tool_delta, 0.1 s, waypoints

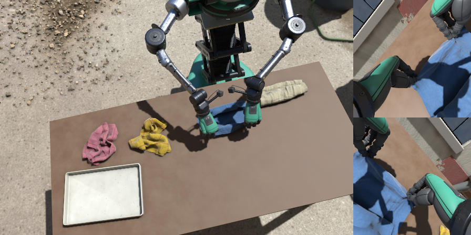R 76 1300 519, 0 100 0, 45 0 -89, 0, tips 14 41 125, 23 49 125, 5 50 126, -13 47 121, -28 49 109. L 246 1301 561, 0 100 0, 6 0 100, 0, tips 15 -40 125, 22 -52 126, 6 -49 126, -13 -47 122, -27 -49 109. Base. Camera 2154, -6 91 42, 100 7 0

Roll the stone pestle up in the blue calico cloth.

R504481472501500500500t504531485i496483491m500491495r500500500l500500500 L507520473499500500501t504467484i497520491m499509495r500500500l500500500 B500500500
